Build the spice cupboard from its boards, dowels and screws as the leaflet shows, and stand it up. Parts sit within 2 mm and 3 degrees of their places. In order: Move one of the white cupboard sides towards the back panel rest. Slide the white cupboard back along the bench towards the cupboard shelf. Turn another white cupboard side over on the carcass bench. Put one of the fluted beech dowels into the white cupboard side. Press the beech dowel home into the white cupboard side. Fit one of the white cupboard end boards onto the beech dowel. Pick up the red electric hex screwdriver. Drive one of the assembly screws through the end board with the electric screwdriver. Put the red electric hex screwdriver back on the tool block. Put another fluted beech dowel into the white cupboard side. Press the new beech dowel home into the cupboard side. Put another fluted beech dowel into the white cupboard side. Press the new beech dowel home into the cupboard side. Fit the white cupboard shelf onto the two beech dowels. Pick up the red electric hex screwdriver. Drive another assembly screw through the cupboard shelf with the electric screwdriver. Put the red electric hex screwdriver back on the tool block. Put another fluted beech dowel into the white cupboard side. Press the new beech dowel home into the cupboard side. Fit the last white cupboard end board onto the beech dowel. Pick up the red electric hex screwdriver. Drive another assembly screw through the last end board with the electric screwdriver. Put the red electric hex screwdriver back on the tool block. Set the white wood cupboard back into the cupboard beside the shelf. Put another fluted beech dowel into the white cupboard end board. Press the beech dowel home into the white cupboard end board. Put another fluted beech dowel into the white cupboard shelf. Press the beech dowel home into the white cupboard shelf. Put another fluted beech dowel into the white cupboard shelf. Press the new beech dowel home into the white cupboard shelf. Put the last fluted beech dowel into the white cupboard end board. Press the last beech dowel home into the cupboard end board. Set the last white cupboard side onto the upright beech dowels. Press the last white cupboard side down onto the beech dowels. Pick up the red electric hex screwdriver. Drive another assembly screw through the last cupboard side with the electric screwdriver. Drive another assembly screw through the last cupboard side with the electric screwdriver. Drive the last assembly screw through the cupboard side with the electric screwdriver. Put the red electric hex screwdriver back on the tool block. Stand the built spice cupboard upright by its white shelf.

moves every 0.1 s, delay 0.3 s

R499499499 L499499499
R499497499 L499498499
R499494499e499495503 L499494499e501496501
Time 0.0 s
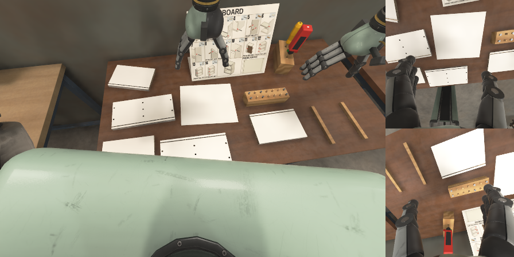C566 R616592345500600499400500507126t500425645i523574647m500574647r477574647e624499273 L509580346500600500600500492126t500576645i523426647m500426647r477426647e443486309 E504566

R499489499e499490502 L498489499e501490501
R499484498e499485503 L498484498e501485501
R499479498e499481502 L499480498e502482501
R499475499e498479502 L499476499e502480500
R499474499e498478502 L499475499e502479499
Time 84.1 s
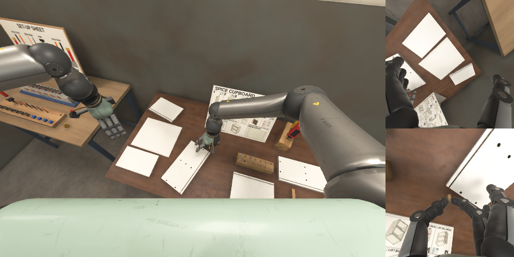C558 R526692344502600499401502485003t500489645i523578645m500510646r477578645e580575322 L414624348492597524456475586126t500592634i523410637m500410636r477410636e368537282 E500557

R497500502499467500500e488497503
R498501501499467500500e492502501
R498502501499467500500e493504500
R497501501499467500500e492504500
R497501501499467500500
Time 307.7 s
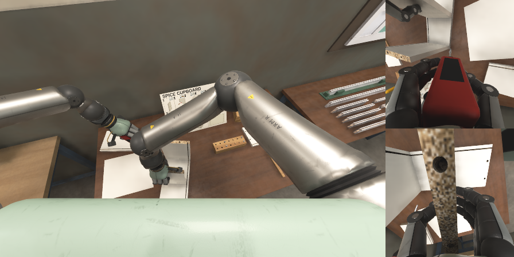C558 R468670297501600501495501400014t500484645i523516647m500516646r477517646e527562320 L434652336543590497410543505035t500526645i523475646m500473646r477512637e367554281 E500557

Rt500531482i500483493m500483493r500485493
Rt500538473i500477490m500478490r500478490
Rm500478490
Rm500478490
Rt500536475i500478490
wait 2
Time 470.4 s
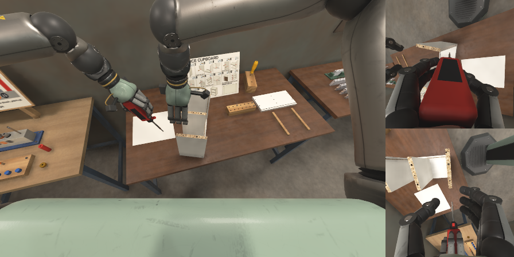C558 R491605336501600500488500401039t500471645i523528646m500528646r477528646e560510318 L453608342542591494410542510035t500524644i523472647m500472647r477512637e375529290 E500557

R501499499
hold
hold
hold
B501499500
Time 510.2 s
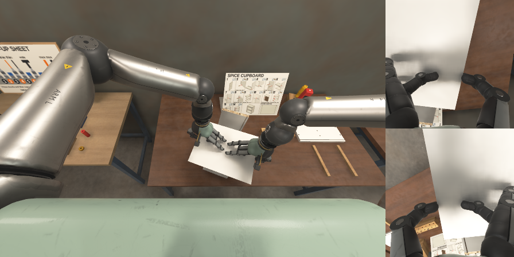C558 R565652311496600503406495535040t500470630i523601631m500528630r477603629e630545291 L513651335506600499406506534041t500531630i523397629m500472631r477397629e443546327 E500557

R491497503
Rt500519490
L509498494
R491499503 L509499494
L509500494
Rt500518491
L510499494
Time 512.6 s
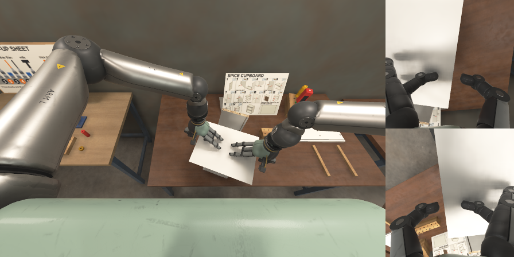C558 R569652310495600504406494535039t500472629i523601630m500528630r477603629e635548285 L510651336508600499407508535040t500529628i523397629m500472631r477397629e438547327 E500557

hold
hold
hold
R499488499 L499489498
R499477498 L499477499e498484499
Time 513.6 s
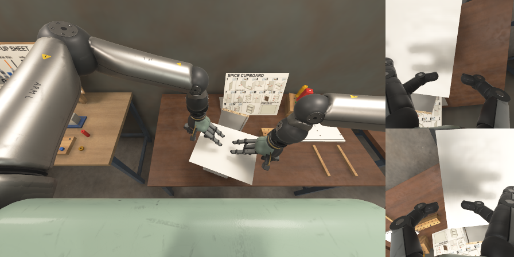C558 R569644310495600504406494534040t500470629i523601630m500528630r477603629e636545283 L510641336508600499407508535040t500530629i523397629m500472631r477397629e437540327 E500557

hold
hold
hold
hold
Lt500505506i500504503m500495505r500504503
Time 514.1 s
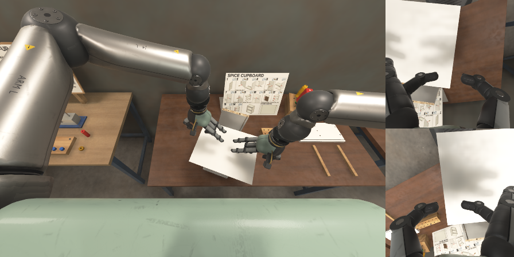C558 R569642310495600504406494535040t500470629i523601630m500528630r477603629e636544282 L510633336508600499407508535040t500530629i523397629m500472631r477397629e436535326 E500557

Lt500517514i500513510m500481514r500513510
Lt500532517i500522514m500465516r500522514
Lt500539511i500524514m500461510r500524514
Lt500528505i500518509m500474503r500518509
Lt500519499m500487499
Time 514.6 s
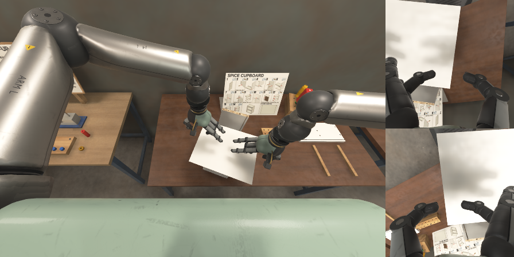C558 R569642310495600504406494535040t500470629i523601630m500528630r477603629e636544282 L510633336508600499407508535061t500538638i523404635m500460640r477404635e436535326 E500557

Li500504502
hold
Lt500499499i500503500m500502500r500503500
L499498499t500494500i500507500m500506500r500506500
L499497499t500491500i500509500m500509500r500509500
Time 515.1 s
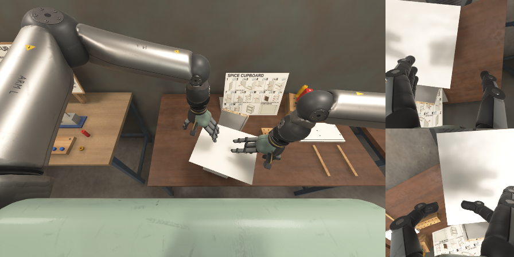C558 R569642310495600504406494535040t500470629i523601630m500528630r477603629e636544282 L510634336508600499407508535126t500575645i523426646m500426646r477426646e436535326 E500557

L499497499t500489500i500510500m500510500r500510500
Lt500490500i500510500m500510500r500510500
L498499499t500492500i500511500m500511500r500510500
Lt500494500i500511500m500511500r500511500
Lt500494500i500511500m500512500r500512500
Lt500494500i500512500m500511500r500512500
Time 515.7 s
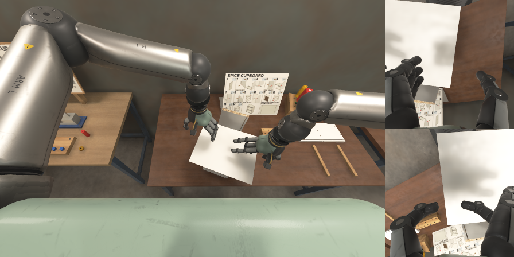C558 R569642310495600504406494535040t500470629i523601630m500528630r477603629e636544282 L510633336508600499407508535108t500563645i523439647m500438647r477438647e436534326 E500557

Lt500493500i500512500m500512500r500512500
Lt500492499i500512500m500512500r500512500 B496494491
Lt500491499i500512500m500512500r500512500 B489484475
Lt500490500i500512500m500512500r500512500 B481472459
Lt500490500i500506500m500506500r500510500 B475464446
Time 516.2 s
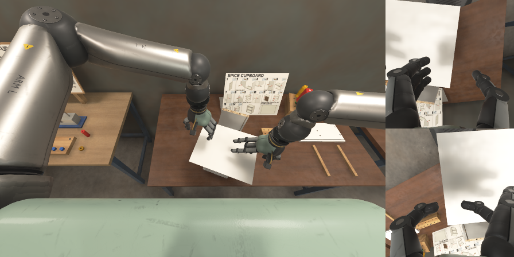C558 R569642310495600504406494535040t500470629i523601630m500528630r477603629e637544281 L510633336508600499407508535080t500554645i523457647m500457647r477457647e438534326 E500557

Lt500490500i500505500m500505500r500505500 B471459438
Lt500490500i500504500m500504500r500504500 B470459437
R497499499 Lt500489500r500502500 B473463444
L493500500500500499500t500497500i500502500 B480472456
L490500502t500484497i500509498m500509498r500509498 B488483472
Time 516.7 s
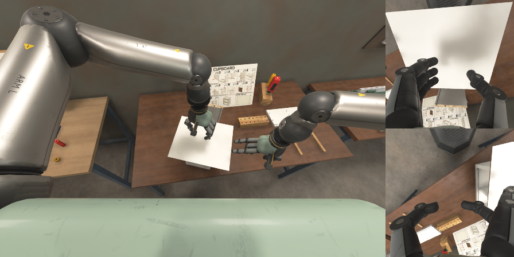C558 R570642309495600504406494535040t500470629i523601630m500528630r477603629e637544281 L510633335508600499407508535057t500543645i523469647m500468647r477470647e437534325 E500557

Lt500498500i500501500m500501500r500501500
Lt500496500i500499500m500499500r500499500
hold
hold
hold
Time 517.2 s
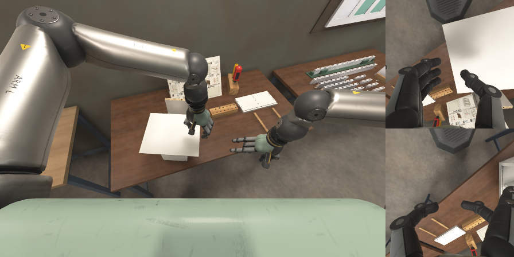C557 R567642311494600504406493534040t500470629i523601630m500528630r477603629e633544286 L508633337508600499407508535036t500529644i523476646m500476646r477476646e432535328 E500557

hold
hold
hold
hold
R501495507501492499500 L498500500
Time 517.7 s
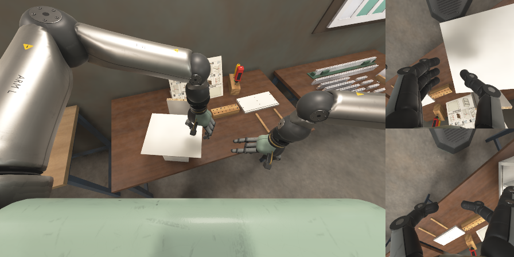C557 R569642310495600504406494535040t500470629i523601630m500528630r477603629e636544282 L510633336508600499407508535040t500530645i523472646m500472646r477473646e435534326 E500557

R507491514503483497500 L500499498
R512488520505476496500
R513486525506471495500
R513485528505469494500
R512484528505468493500e497490503
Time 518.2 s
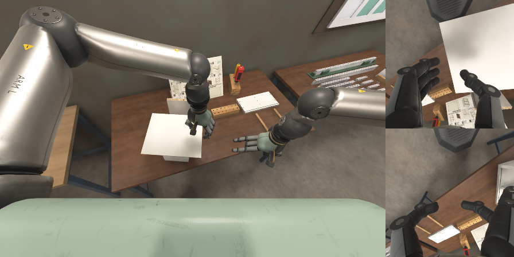C558 R571641313496600505403495523040t500470629i523601630m500528630r477603629e636543282 L510633336508600498407508535040t500530645i523472646m500472646r477473646e436534326 E500557

R512484529505467492500e496488504
R512484528504468492500
R513484528504468491500
R513485527504468491500
R513485527503469490500
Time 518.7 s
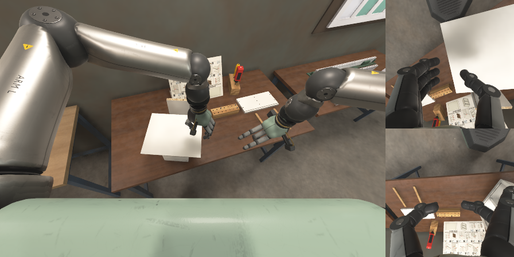C558 R578633329501599514407506465040t500470629i523601630m500528630r477603629e636539282 L510633336508600499407508535040t500530645i523472646m500472646r477473646e436534326 E500557

R512485526503471490500
R508488520502477492500
R505492513502485495500
R502495506501492497500
hold
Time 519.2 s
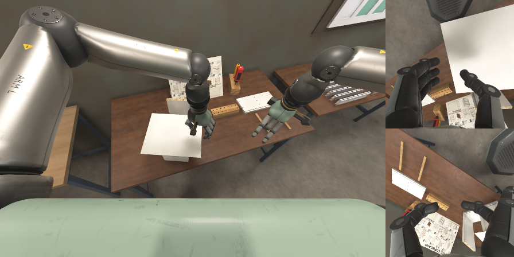C558 R586625345507597522444522420040t500470629i523601630m500528630r477603629e634536284 L510633336508600499407508535040t500530645i523472646m500472646r477473646e436534326 E500557

hold
hold
L499491499
L499482499
L499474499
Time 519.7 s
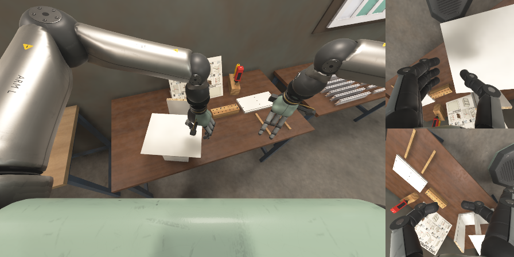C558 R588623349508597524458525413040t500470629i523601630m500528630r477603629e634535284 L510633336508600499407508535040t500530645i523472646m500472646r477473646e436534326 E500557

L499471498
L499476499
L499483499
L499491499
hold
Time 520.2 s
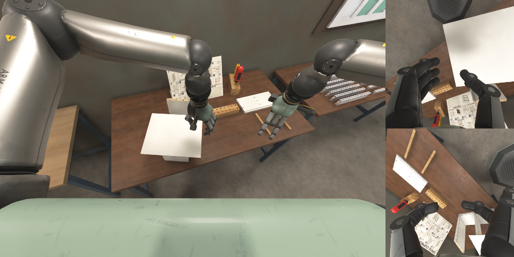C558 R587623348508597524457525413040t500470629i523601630m500528630r477603629e634535284 L510623336508600499407508535040t500530645i523472646m500472646r477473646e434529325 E500557

hold
hold
B499500501
B490498509
B476495523
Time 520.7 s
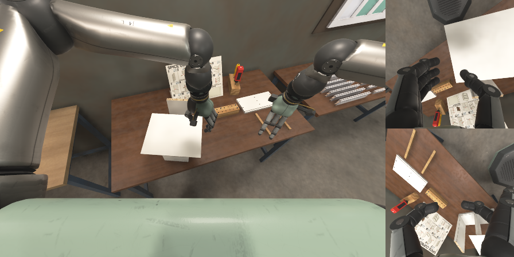C558 R587623349508597524457525413040t500470629i523601630m500528630r477603629e634535284 L510618336508600499407508535040t500530645i523472646m500472646r477473646e434527324 E500557

B463493536
B458492541
B462493537
B475496524
hold
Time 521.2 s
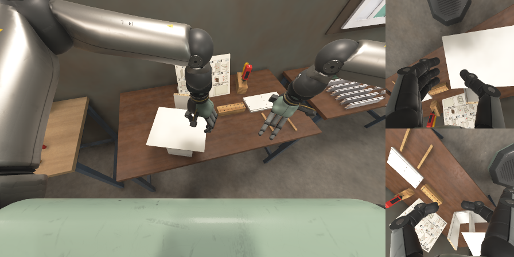C558 R587624347508597523457525413040t500470629i523601630m500528630r477603629e634535281 L510619334508600498407508535040t500530645i523472646m500472646r477473646e435526325 E500557

hold
hold
L498501502
hold
hold
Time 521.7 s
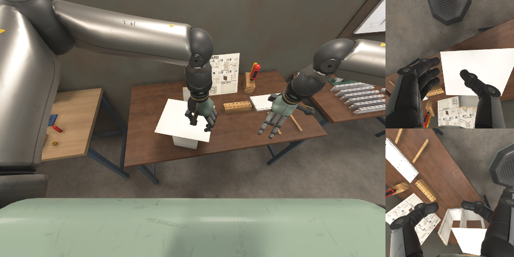C557 R588624349508597524457525413040t500470629i523601630m500528630r477603629e633535285 L510619337508600499407508535040t500530645i523472646m500472646r477473646e434527324 E500557

hold
hold
hold
hold
L493503498505505498500
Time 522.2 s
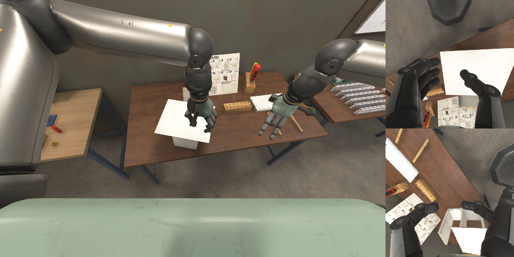C557 R588623349508597524457525413040t500470629i523601630m500528630r477603629e634535285 L510618336508600499407508535040t500530645i523472646m500472646r477473646e434527325 E500557

L487506494511511495500
L482509492516516494500
L478513493519520494500
L476515494522522495500
L477516495523521496500
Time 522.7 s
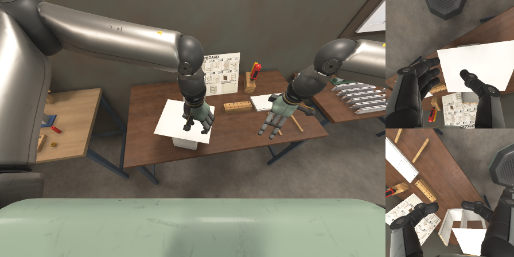C558 R587624348508597524457525413040t500470629i523601630m500528630r477603629e633535284 L507621335513599508411508546040t500530645i523472646m500472646r477473646e429527323 E500557

L478516495524520497500
L479515494524519498500e464524490
L480513494522517500500e465524488
L483511495519513501500e465529485
L485510495517511501500e460533480
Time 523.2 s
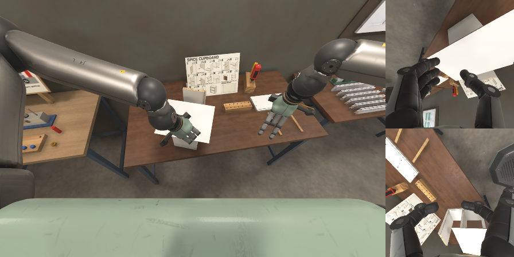C558 R588623349508597524457525413040t500470629i523601630m500528630r477603629e634535284 L496629334529587540436487576040t500530645i523472646m500472646r477473646e410534320 E500557

L487508496515509502500e464529478
L490506497512507502500e470525478
L493506497510506501500e472526476
L492506497510506501500
L491505497511506501500
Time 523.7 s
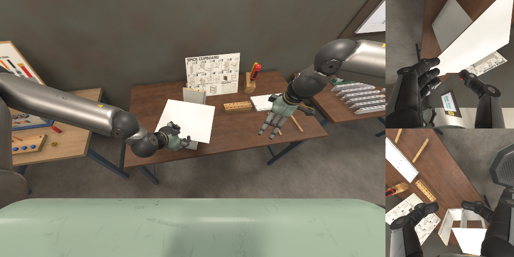C557 R588623349508597524457525413040t500470629i523601630m500528630r477603629e634535284 L488635333538572558454460579040t500530645i523472646m500472646r477472646e392548311 E500557

L491505498512506502500
L490506499513506502500
L490506499514506502500
R500499499 L491506499514506503500
L489508498516506503500
